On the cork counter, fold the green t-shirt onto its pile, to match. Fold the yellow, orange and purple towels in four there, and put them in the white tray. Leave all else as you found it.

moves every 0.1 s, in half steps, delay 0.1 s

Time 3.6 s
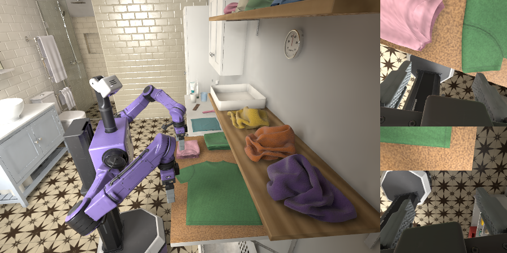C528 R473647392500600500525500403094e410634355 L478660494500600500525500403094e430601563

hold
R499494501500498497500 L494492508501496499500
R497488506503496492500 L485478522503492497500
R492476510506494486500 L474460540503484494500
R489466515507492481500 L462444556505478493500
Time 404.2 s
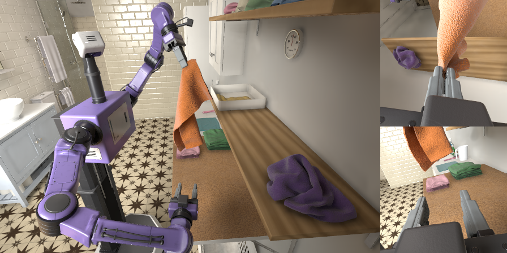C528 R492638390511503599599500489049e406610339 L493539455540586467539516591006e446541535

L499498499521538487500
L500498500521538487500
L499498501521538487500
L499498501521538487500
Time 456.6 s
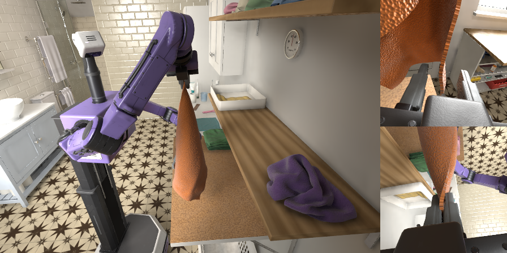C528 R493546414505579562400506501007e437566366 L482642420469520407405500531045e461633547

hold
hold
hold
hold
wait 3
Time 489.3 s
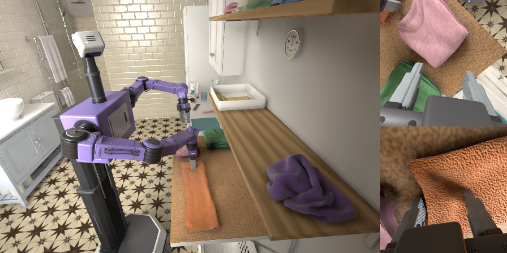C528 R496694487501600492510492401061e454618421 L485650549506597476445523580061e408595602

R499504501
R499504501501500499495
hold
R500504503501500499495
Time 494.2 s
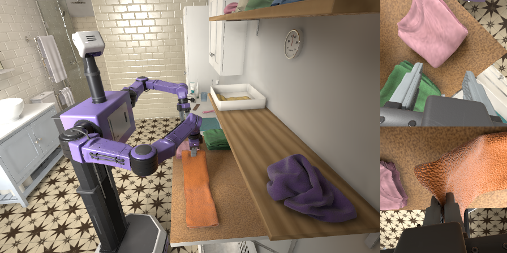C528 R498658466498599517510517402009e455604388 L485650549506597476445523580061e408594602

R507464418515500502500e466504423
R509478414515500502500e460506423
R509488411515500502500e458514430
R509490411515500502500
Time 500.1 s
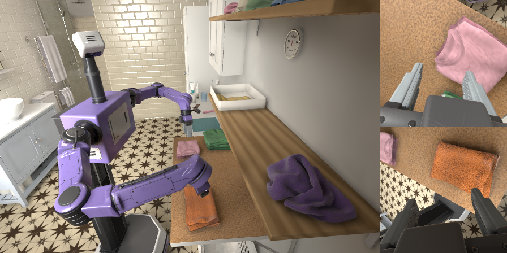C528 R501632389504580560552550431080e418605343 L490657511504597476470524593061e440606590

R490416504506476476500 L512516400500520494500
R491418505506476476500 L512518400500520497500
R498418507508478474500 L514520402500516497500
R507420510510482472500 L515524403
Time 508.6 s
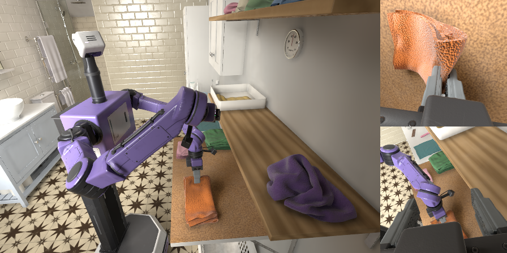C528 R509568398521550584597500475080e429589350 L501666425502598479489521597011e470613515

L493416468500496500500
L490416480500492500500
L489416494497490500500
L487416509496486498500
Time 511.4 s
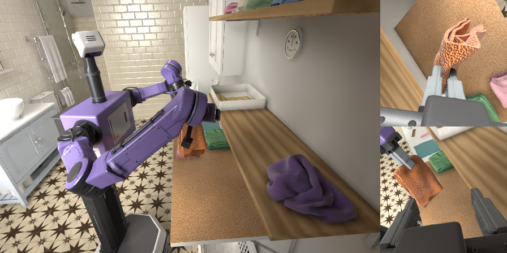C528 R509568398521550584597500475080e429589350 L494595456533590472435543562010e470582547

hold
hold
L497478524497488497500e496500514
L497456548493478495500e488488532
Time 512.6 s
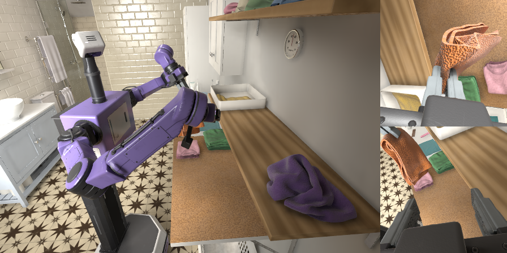C528 R509568398521550584597500475080e429589350 L494576480550584478424555534010e460575564

L508458584496482487500
L508460584496482487500
L507460583498482489500
L507458583498482489500
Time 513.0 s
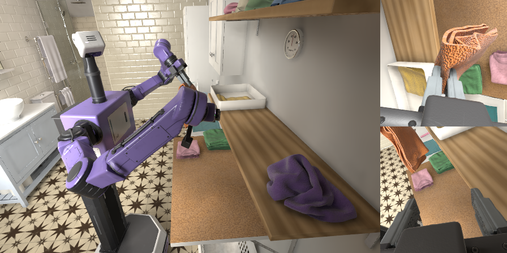C528 R509568398521550584597500475080e429589350 L496568496559579482425562525010e453574574

L507458583496482487500
L508458584498480486500
L508458584498480486500
L507458583498482489500
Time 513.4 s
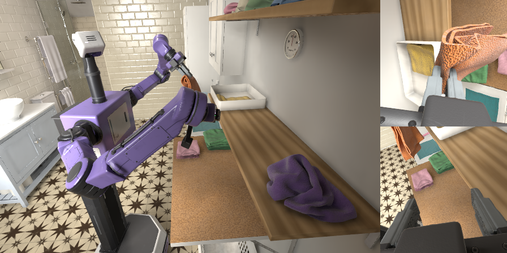C528 R509568398521550584597500475080e429589350 L497562508566574487428567517010e448573580

L507458583496482487500
L507458583496482487500
L507458585498480486500
L507456585498482486500
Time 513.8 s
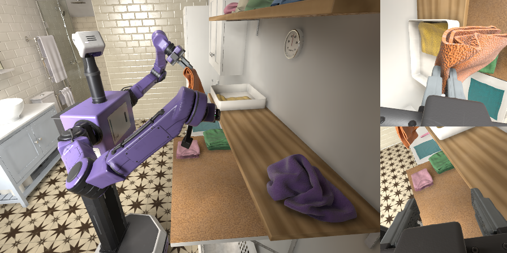C528 R509568398521550584597500475080e429589350 L498555523572569493431572508010e441574586

L508458584498482486500
L513458580498484486500
L527460575498486483500
L540462572500490482500
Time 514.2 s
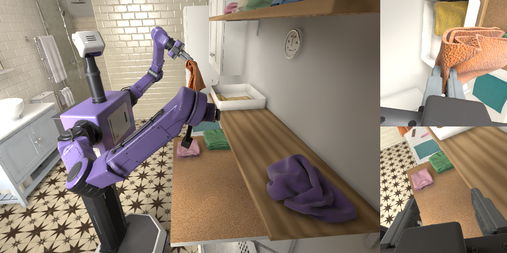C528 R509568398521550584597500475080e429589350 L500546540578562501438578499010e434575591

L552464569500494479500
L553464568501496477500
L545468559501496480500
L533476546502496485500
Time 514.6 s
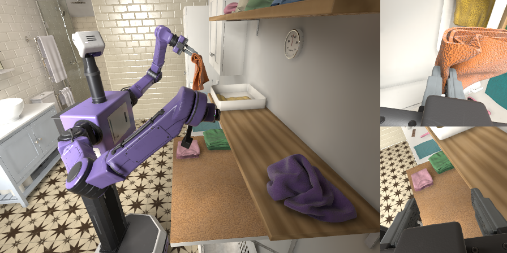C528 R509568398521550584597500475080e429589350 L509540552585552504448585497010e433578592

L518484526502498490504e504512502
L507492510500500494500
hold
hold
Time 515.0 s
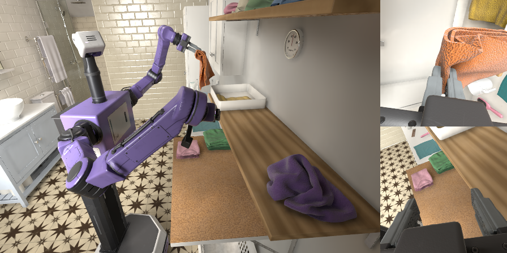C528 R509568398521550584597500475080e429589350 L512537557588548505452588497010e433579592

hold
hold
hold
hold
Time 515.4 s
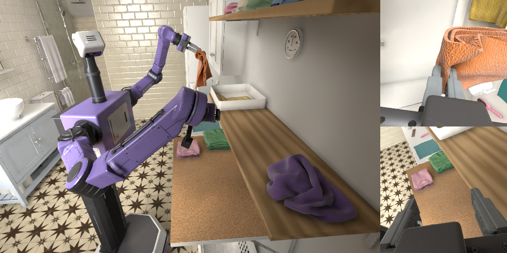C528 R509568398521550584597500475080e429589350 L512537557588548505452588497010e433579592

hold
L500498497
hold
hold
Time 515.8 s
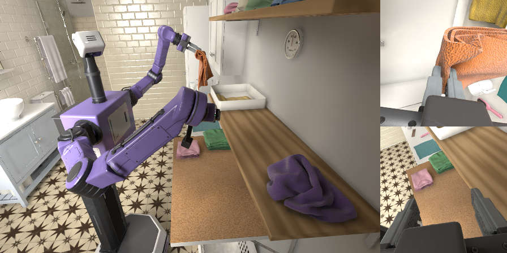C528 R509568398521550584597500475080e429589350 L512537557588548505452588497010e433579592

hold
L500500500
hold
hold
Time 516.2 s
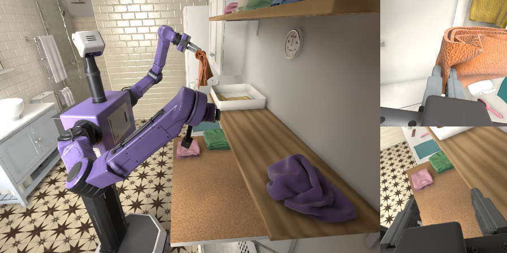C528 R509568398521550584597500475080e429589350 L512537557588548505452588497010e433579592

hold
hold
hold
hold
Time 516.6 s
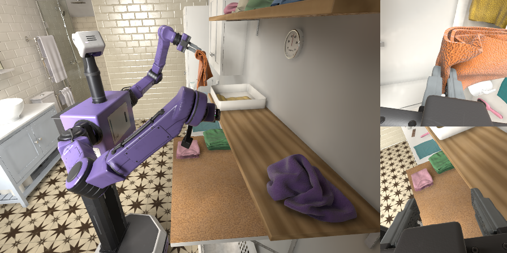C528 R509568398521550584597500475080e429589350 L512537557588548505452588497010e433579592

hold
hold
hold
hold
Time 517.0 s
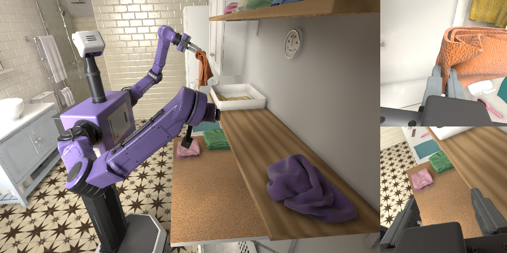C528 R509568398521550584597500475080e429589350 L512537557588548505452588497010e433579592

hold
hold
hold
hold
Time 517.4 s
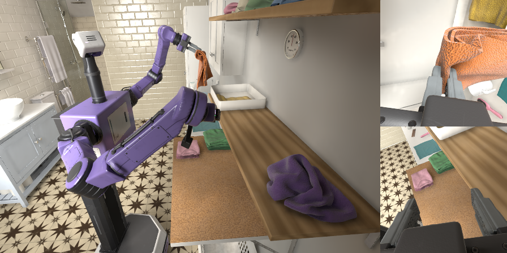C528 R509568398521550584597500475080e429589350 L512537557588548505452588497010e433579592

hold
hold
hold
hold
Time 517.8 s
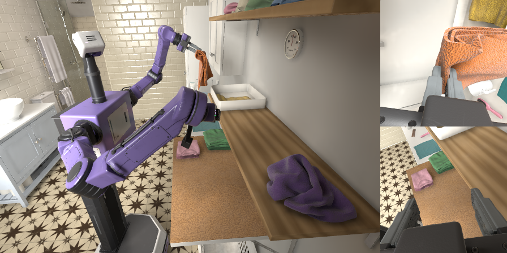C528 R509568398521550584597500475080e429589350 L512537557588548505452588497010e433579592

hold
hold
hold
hold
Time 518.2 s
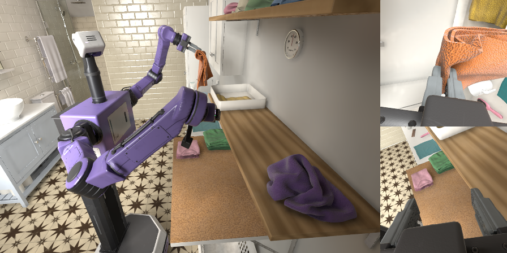C528 R509568398521550584597500475080e429589350 L512537557588548505452588497010e433579592

L514498501500500494500
L531496502500498492500
L554496503501498486500
L569494505501498483500
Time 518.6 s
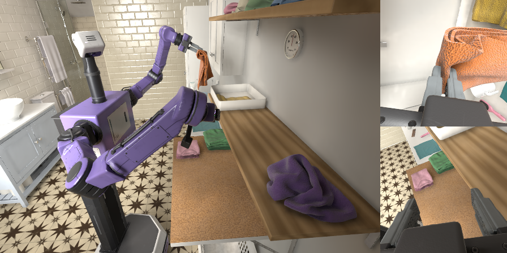C528 R509568398521550584597500475080e429589350 L515537557589546505455589497010e434579592

L578494506501500480500
L579494504500500482500
L578498503499500484500
L576500504501500489500
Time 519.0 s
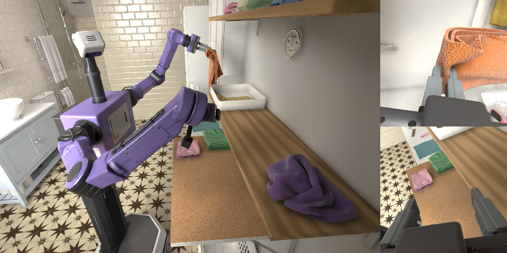C528 R509568398521550584597500475080e429589350 L531536558593536506464593497010e439581590

L576500504502500490500
L578502506502500490500
L576508504
L576514504
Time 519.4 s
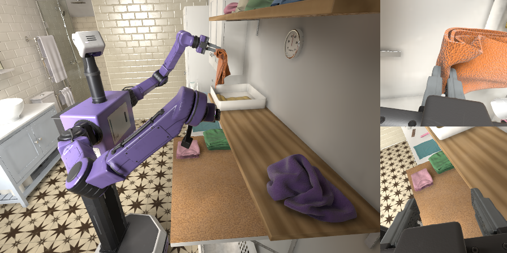C528 R509568398521550584597500475080e429589350 L543536559595532506468595498010e443581587

L575518505
L573520507500498500500
L572520505
L573520504
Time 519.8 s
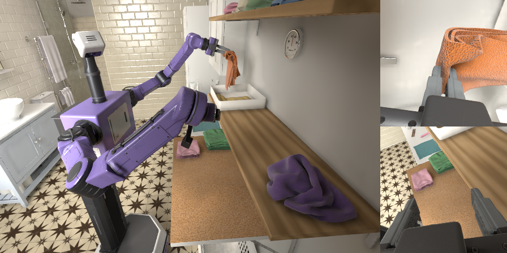C528 R509568398521550584597500475080e429589350 L558540560595532507468595498010e450581580

L573520504500500500500
L573522504
L573522504500500500500
L573524504
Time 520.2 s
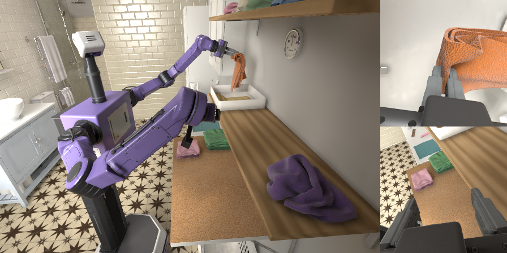C528 R509568398521550584597500475080e429589350 L569544561594533506467595498010e455580575

L573524504500500500500
L571524504
L559520503
L545514502500500500500
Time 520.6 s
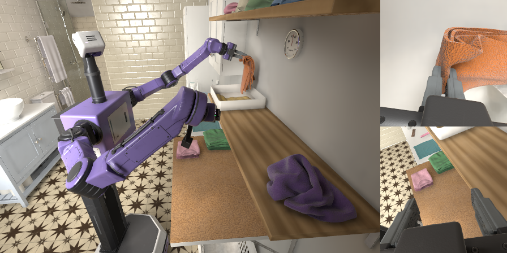C528 R509568398521550584597500475080e429589350 L583548562594534506467594498010e461578565

L525506501
L511500501
hold
hold
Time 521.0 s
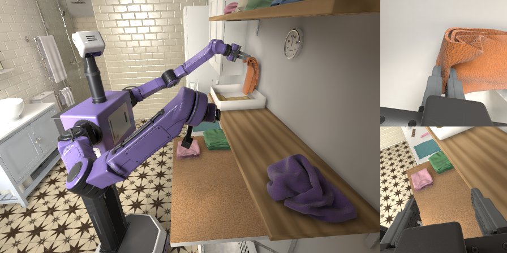C528 R509568398521550584597500475080e429589350 L587550562594534506466594498010e464575557

hold
hold
hold
hold
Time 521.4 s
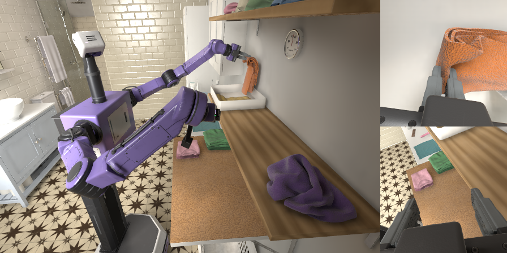C528 R509568398521550584597500475080e429589350 L587550562594534506466594498010e464575557

hold
hold
hold
hold
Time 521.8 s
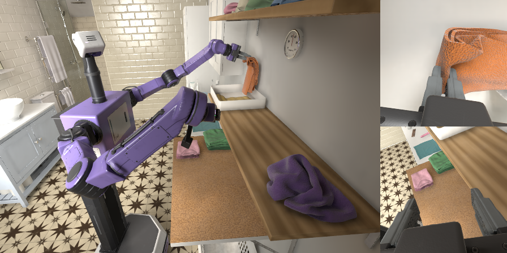C528 R509568398521550584597500475080e429589350 L587550562594534506466594498010e464575557

hold
hold
hold
hold
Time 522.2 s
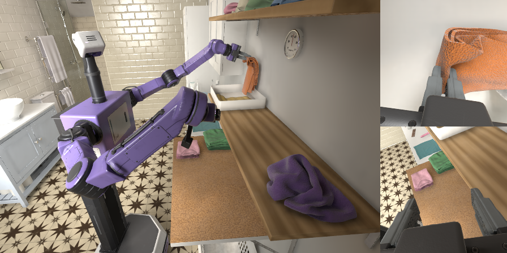C528 R509568398521550584597500475080e429589350 L587550562594534506466594498010e464575557

hold
hold
hold
hold
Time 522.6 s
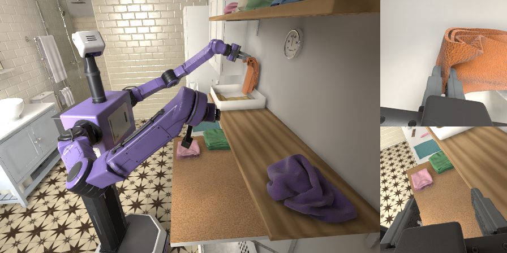C528 R509568398521550584597500475080e429589350 L587550562594534506466594498010e464575557

hold
hold
hold
hold
hold
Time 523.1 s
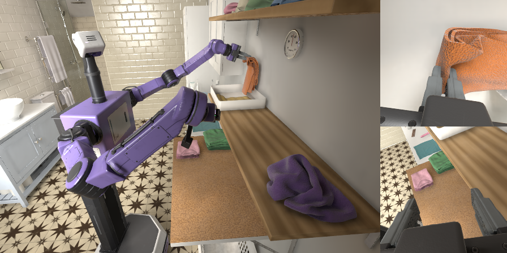C528 R509568398521550584597500475080e429589350 L587550562594534506466594498010e464575557

hold
hold
hold
hold
hold
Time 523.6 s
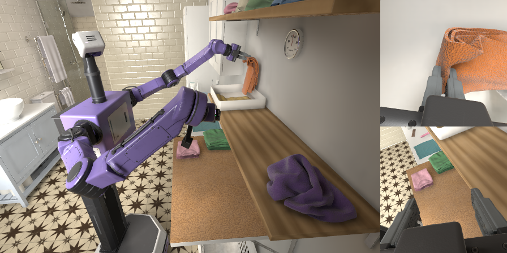C528 R509568398521550584597500475080e429589350 L587550562594534506466594498010e464575557

hold
L513504502502498496500
L524512503502498493500
L520522501
L507526499500500500500
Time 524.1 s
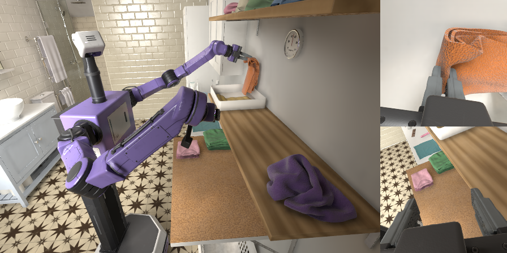C528 R509568398521550584597500475080e429589350 L590551562595532507468595498010e465575556

L484526501500500506500
L469522498498500510500e491526538
L459522499499500511500e489524545
L458522498498500513500e487522539
